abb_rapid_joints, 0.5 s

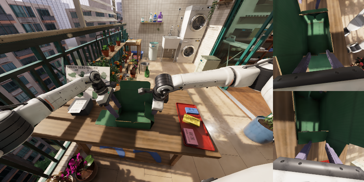R joints 100 52 -108 119 -112 79 11, 479 -250 935, 34 -15 -93, 79 -48 37, 61. L joints 79 5 -81 49 -83 81 -69, 553 -31 902, -13 -34 -93, -94 35 0, 69. Torso joints 382. Base. Head -18 38. Camera 149 -26 1364, 75 -24 -61, -31 -95 0
T_ROB_R: MoveAbsJ [99.9,51.7,-108.1,118.6,-111.7,78.6,11.1], vmax, fine, tool0;
T_ROB_R: g_MoveTo 61.0;
T_ROB_L: MoveAbsJ [79.3,4.7,-81.1,48.5,-83.4,81.1,-68.9], vmax, fine, tool0;
T_ROB_L: g_MoveTo 69.5;
Set_torso [382.2];
Set_base [0.0,0.0,0.0];
Set_head [-18.0,38.1];

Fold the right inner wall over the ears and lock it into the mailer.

T_ROB_R: MoveAbsJ [97.4,37.4,-107.5,108.8,-110.1,82.6,14.1], vmax, fine, tool0;
T_ROB_L: MoveAbsJ [77.9,4.3,-82.2,47.8,-84.4,80.2,-69.4], vmax, fine, tool0;
T_ROB_L: g_MoveTo 70.3;
Set_torso [381.0];
Set_base [-0.1,0.0,0.0];
Set_head [-17.9,38.0];
